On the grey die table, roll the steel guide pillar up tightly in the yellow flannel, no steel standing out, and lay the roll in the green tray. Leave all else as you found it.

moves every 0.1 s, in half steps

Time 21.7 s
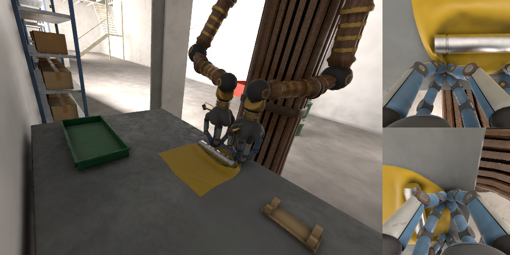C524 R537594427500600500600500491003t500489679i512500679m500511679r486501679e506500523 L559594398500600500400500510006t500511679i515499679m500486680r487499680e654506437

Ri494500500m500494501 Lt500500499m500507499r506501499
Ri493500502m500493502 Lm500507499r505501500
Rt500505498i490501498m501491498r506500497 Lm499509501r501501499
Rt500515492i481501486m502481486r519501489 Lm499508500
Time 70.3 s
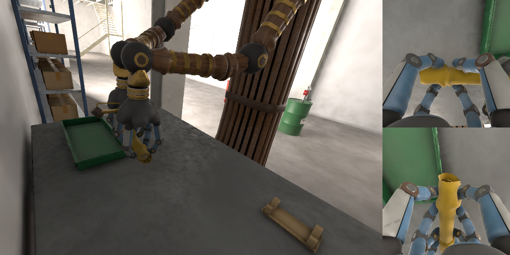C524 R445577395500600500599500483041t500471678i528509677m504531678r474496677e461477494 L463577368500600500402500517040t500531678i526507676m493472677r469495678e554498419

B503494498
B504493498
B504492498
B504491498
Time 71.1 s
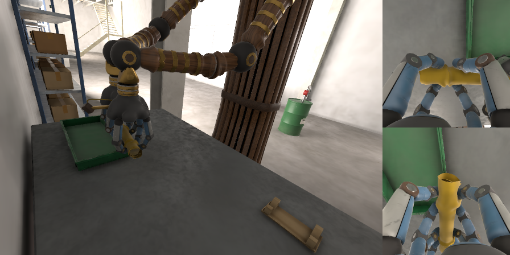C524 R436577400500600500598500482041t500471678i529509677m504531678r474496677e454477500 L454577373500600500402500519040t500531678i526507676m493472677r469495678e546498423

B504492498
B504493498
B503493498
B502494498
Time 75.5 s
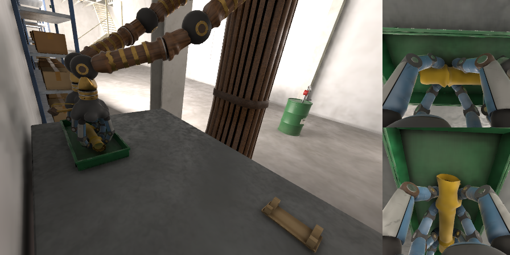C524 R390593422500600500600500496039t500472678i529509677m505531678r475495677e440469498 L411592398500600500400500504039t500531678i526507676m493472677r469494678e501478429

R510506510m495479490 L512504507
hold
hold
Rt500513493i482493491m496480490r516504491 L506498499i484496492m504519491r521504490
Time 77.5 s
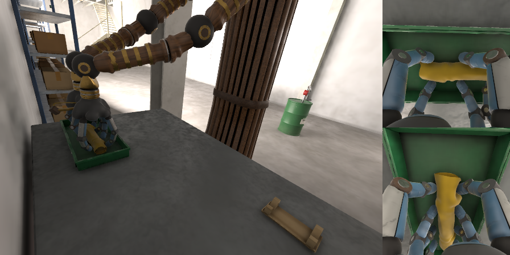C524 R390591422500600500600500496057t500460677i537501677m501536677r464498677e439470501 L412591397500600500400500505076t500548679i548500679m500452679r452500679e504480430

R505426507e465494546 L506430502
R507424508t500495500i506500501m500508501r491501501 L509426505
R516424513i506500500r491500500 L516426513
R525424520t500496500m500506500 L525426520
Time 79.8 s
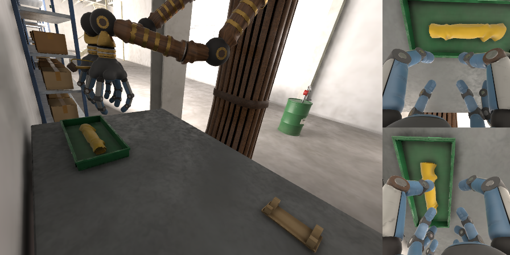C524 R402556434500600500600500495076t500453679i548500679m500548679r453500678e430475535 L424556408500600500400500504075t500548679i548500679m500452679r452500679e524496440

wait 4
Rr499501501
hold
Lt500500501
Lt500500501
Rr499501500 Lt500499500
Lt500500499
hold
hold
hold
Rr499501499
hold
hold
Rr498501500
Lt500501501
Rr497501501
done
